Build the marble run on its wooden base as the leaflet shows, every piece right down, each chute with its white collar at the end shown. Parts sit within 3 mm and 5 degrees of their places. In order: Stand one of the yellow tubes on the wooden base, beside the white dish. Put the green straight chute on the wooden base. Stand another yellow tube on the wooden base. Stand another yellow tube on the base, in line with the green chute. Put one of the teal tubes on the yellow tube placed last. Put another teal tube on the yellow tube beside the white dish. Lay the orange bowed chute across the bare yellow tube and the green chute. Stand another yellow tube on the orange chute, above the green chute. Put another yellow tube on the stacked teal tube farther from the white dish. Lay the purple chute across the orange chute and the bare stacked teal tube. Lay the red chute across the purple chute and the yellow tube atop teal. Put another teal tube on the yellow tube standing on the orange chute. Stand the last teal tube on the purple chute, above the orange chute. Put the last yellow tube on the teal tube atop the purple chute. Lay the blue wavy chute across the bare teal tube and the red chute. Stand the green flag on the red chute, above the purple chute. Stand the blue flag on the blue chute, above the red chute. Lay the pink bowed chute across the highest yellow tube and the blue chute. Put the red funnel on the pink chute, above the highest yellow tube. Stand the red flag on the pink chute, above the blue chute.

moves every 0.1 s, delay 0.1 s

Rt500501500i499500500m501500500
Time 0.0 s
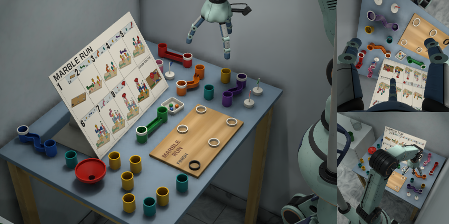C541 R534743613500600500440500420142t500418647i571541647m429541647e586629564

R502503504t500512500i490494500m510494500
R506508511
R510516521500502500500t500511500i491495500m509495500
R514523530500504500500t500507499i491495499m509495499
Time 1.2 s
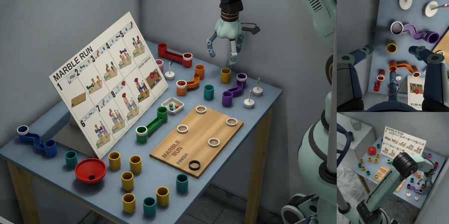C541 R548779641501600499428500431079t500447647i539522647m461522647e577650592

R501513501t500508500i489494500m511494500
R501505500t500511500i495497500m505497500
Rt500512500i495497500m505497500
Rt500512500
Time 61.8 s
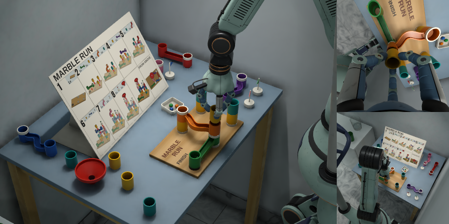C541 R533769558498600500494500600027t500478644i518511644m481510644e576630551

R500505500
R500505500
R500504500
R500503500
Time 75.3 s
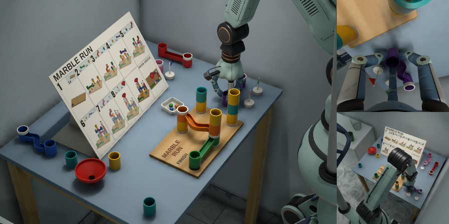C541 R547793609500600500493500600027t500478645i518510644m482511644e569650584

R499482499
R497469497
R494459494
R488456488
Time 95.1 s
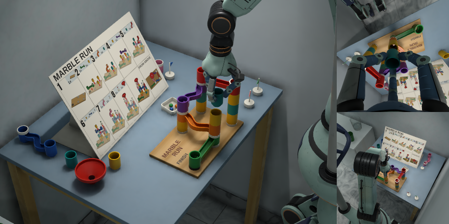C541 R533752558500600500400500495027t500478644i518511644m481511644e590624547

R499515500
R499515500i469480475m530483479
R500512500
R501510500
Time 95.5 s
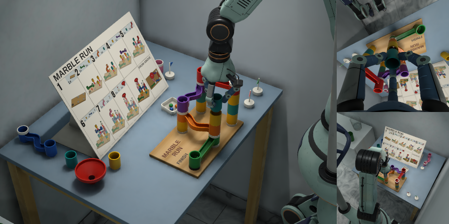C541 R533758558500600500400500495027t500478644i518511644m481511644e585626549

R500508500
R500506500
R500504500
R500504500
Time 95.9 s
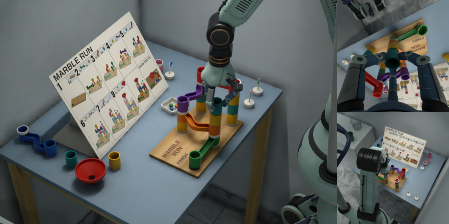C541 R533761558500600500400500495027t500478644i518511644m481511644e583627549

R500503500
R500502500
hold
Rm530483480
hold
Rt500519491i475485483m523487487
R500501500t500507498i491494496m509495497
Rt500499500i501500500m499500500
R500501500t500497500i502501500m498501500
Rt500496500i503502500m496502500
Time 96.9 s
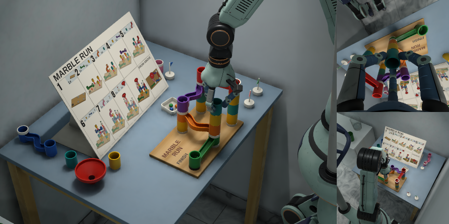C541 R533761558500600500400500495030t500476645i520511645m480512645e582627549

hold
R500498500t500498500i502501500
R500488500i504502500m497502500
R500479499t500497501i505503501m496502501
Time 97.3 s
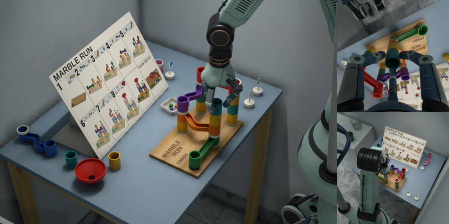C541 R533759558500600500400500495037t500473645i522513645m477514645e584626549

R501474499t500496501
R501475500t500496502i503502502
R500485500i502501501m498501501
hold
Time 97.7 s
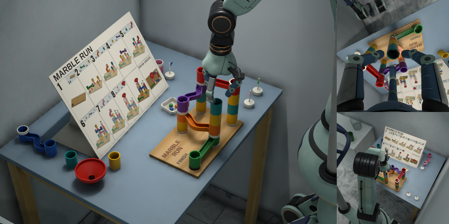C541 R533750558500600500400500495046t500468646i527516646m474515646e592623547

Rt500499500
hold
hold
B503504500
B509512500
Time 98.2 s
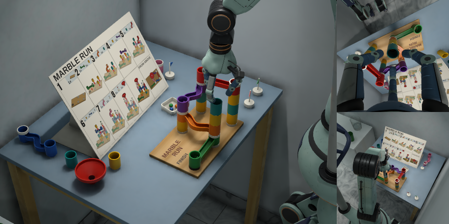C541 R533750558500600500400500495048t500468646i527516646m473516646e591623547

B515520500
B520526500
B522530500
B523530500
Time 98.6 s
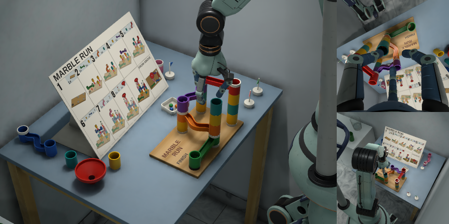C541 R524750555500600500400500495048t500468646i527516646m473516646e582623544

B521528500
B517522500
B512515500
B506508500
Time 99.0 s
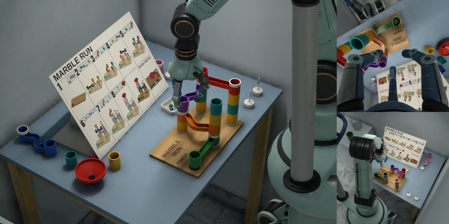C541 R509750550500600500400500495048t500468646i527516646m473516646e568623540

hold
hold
hold
hold
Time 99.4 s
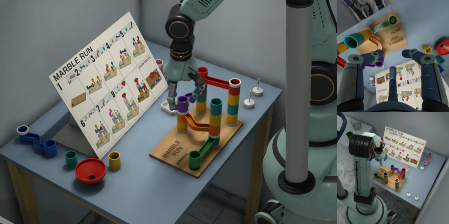C541 R507750550500600500400500495048t500468646i527516646m473516646e565623539

hold
R491502499
R482503497
R470506496
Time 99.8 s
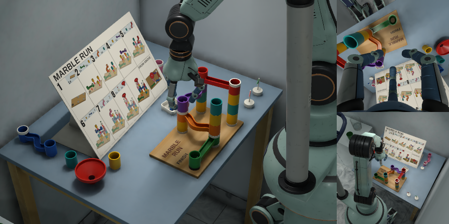C541 R505750550500600500400500495048t500468646i527516646m473516646e564624540

R459508494500499500500
R453509493
R451509493500499501500
R450509493500498501500
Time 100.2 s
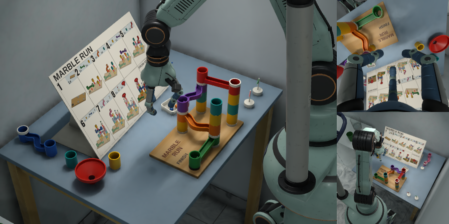C541 R489753547501600500400501494048t500468646i527516646m473516646e550629540

R449510493500498501500
R448510493500498501500
R449509493500498501500
R449509492499498501500
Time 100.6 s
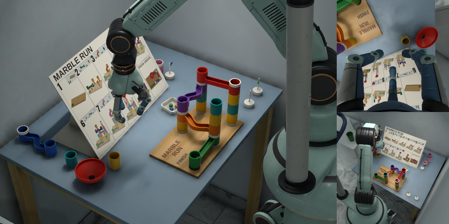C541 R466757544501600500400501491048t500468646i527516646m473516646e534640539

R450510493499498501500
R449511493500498501500
R449513493500498501500
R455520494500498501500
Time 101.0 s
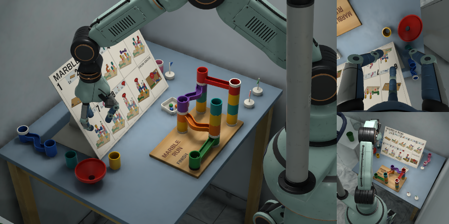C541 R444762540501600500401501488048t500468646i527516646m473516646e519655537

R460529495
R472535496500499501500
R483537497
R492529499
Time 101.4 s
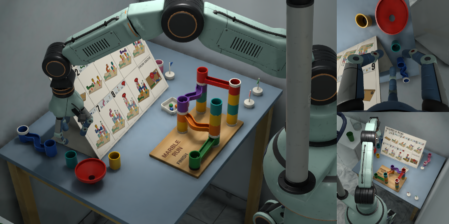C541 R427774537501600500401501486048t500468646i527516646m473516646e507676535

R497519500
R499509501
R500503500
hold
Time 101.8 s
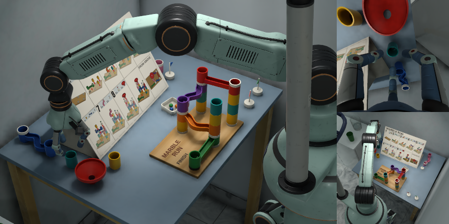C541 R425783537501600500401501486048t500468646i527516646m473516646e504683535

hold
hold
R501506500
R501513500
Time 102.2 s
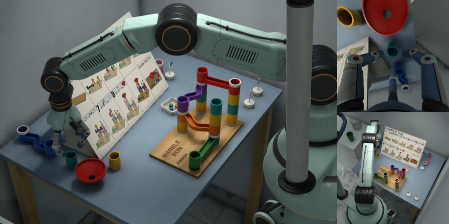C541 R425783537500600500401500486048t500468646i527516646m473516646e504683535

R500517500
R500519500
R501518500
R501515500t500505500i495497500m505497500
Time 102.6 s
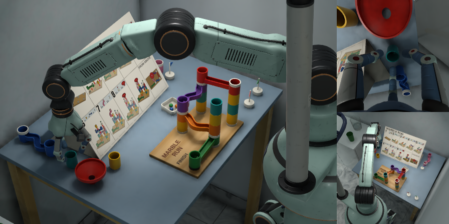C541 R425790537500600500401500486048t500468646i527516646m473516646e503687535

R500510500i498499500m502499500
R499505500t500508497i489494496m511494496
R500502500t500504500i497498500m504498500
Rt500503501i497498501
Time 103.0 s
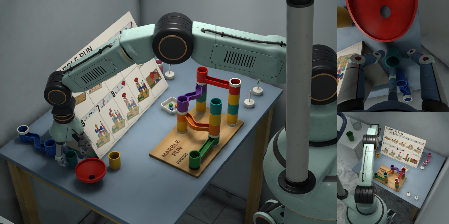C541 R426794537500600500401500486039t500473646i524514646m476514646e502690535

Rt500497501i502501501m498501501
Rt500512496i484491493m515491493
Rt500524488i470483481m530483481
Rt500531483i464479473m536479473
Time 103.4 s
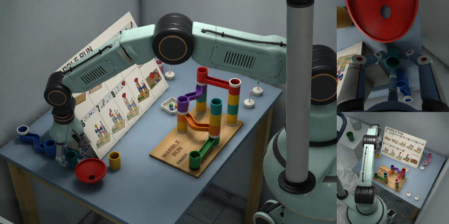C541 R426794537500600500401500486031t500475646i520512645m480512645e502690535

R500498500i466480474m534480474
R500491500i467481475
R501481500t500528484m534481475
R502468500500499500500i467480475
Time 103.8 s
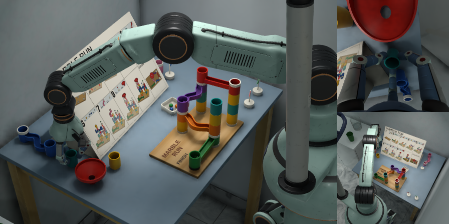C541 R426793537500600500401500486027t500477645i518511645m482510645e502689535

R503458501
R506451503500498500500
R511450505500497500500
R518453507500497499500
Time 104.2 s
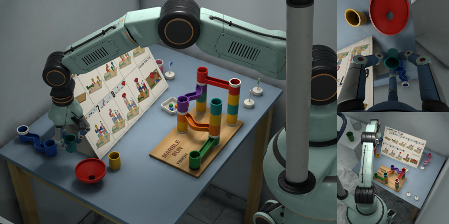C541 R427776538500600500401500484027t500477645i518511645m482511645e507676535

R525457510500497499500
R534467515500496500500
R542479518500495499500
R547487520500495499500
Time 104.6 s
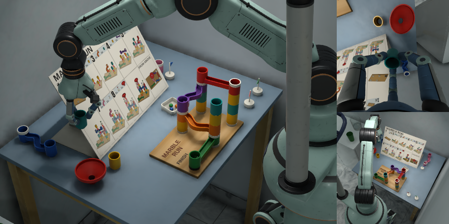C541 R438757542499600500402499479027t500477645i518511645m482511645e517658538

R548492520500495499500
R548493520500495499500
R549493521500495499500
R548494521500495499500
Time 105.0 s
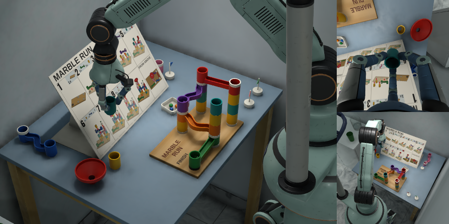C541 R461752552499600500405499470027t500477645i518511645m482511645e536640543

R548494520500496499500
R548495520500496499500
R549495520501496499500
R548496520501497499500
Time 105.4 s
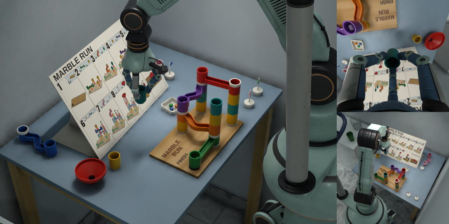C541 R480750561499600499407499464027t500477645i518511645m482511645e547632545

R548498521500498499500
R544501519500498499500
R539504517
R526507511
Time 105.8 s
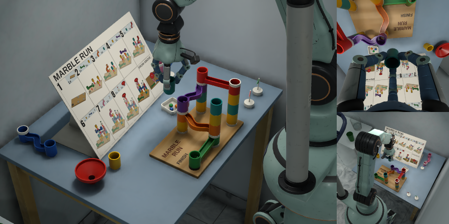C541 R501749570499600500408499461027t500477645i518511645m482511645e559626546

R514508506
R506505503
R502502501
hold
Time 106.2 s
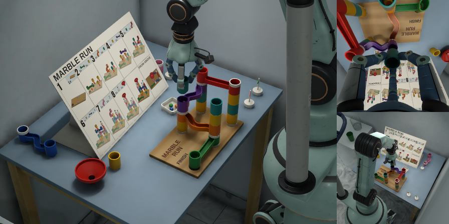C541 R509752573500600500408500460027t500477645i518511645m482511645e562626546

hold
hold
R499508500501500498500
R499515499501500497500
R499516499
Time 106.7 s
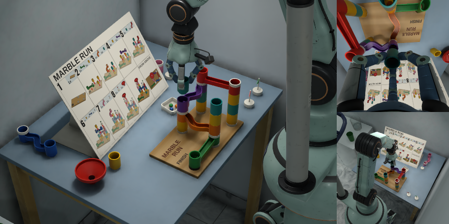C541 R509754573502600501408502460027t500477645i518511645m482511645e559627547

R500512500
R501509500
R500507500
R500506500
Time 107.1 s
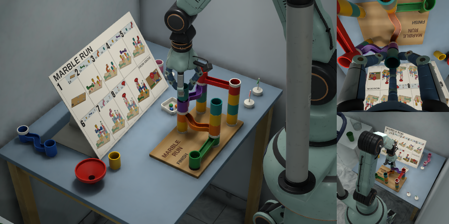C541 R509759573503600501408503460027t500477645i518511645m482511645e556629549

R500505500
R500504500
R500503500
R501503500
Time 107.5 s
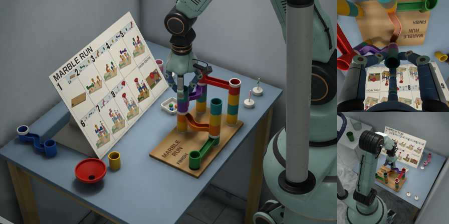C541 R509761573503600501408503460027t500477645i518511645m482511645e555629549

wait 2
R500502500t500522489i474484483m527485483
R500501500t500508497i490494496m510494496
Rt500499500i501500500m499500500
Rt500497500i502501500m498501500
Rt500495500i504502500m496502500
R500499500t500492501i508504501m493504501
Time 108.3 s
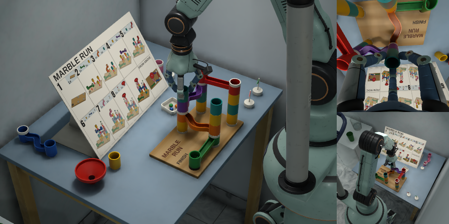C541 R509761573503600501408503460032t500475645i520512645m480512645e555629549

R500491500t500492501i508505501m492505501
R499482499t500496501i506503501m494503501
R493478495m497502501
R484478489500499500500
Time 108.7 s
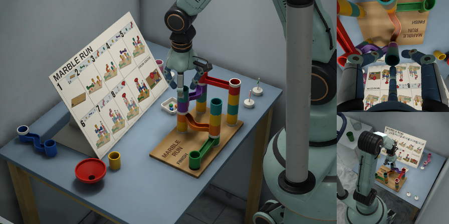C541 R508756572503600501408503461048t500467646i528516646m472516646e559627547

R471487480500497500500
R461497473499496500500
R458506470499495501500
R458511470499494501500
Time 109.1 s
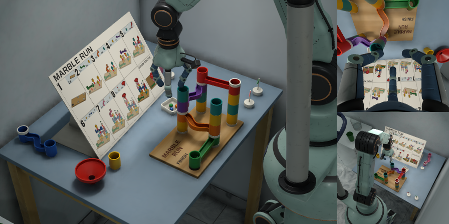C541 R497751564503600501410503457049t500468646i528516646m472516647e555628545

R458515470499493501500
R457517470499492502500
R459520472499492502500
R461523473499493501500
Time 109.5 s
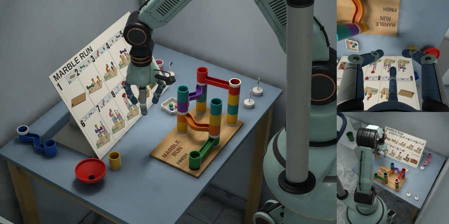C541 R479757551502600501415502448049t500468646i528516646m472516647e541635542

R463528474500494501500
R467533477500494502500
R474537482499496502500
R482538488499498501500
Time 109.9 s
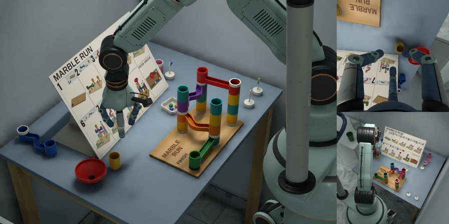C541 R461771538501600500421501439049t500468646i528516646m472516647e523650537

R491530494
R496520498
R499510499
R500504500500500501500
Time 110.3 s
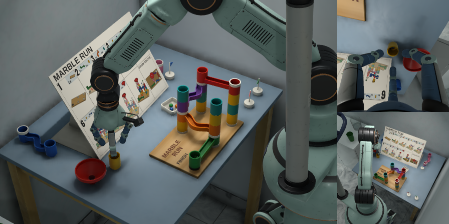C541 R458782536501600500421501438049t500468646i528516646m472516647e518657537

R500500500
hold
hold
hold
R501506500
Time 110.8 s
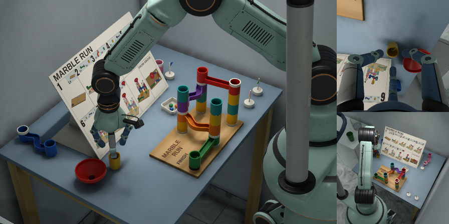C541 R458783536500600500421500438049t500468646i528516646m472516647e518657536

R501512501
R500516501
R500518500
R501517500
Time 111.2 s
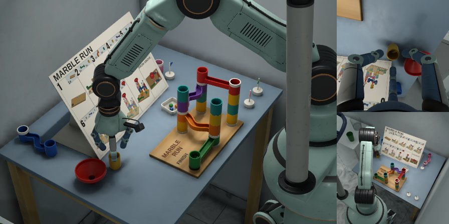C541 R458787536500600500421500438049t500468646i528516646m472516647e516659537

R500515500t500506500i495498500m505497500
R500510500t500511500i490495500m510494500
R500505500t500503500i497498500m504498499
Rt500512495i484491493m517490492
